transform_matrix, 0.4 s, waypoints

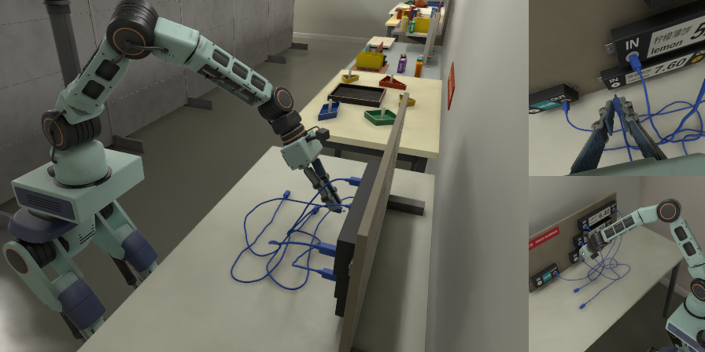R 690 153 131, 59 -3 -81, -5 -100 0, 14. Base. Camera 845 -712 666, -32 82 -48, 93 38 2
matrix: 0.805 -0.051 0.591 0.690 -0.038 -0.999 -0.033 0.153 0.592 0.004 -0.806 0.131; gripper: 0.014
base: 0.000 0.000 0.000

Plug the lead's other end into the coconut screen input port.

matrix: 0.806 -0.004 0.592 0.720 -0.002 -1.000 -0.004 0.145 0.592 0.002 -0.806 0.087; gripper: 0.008
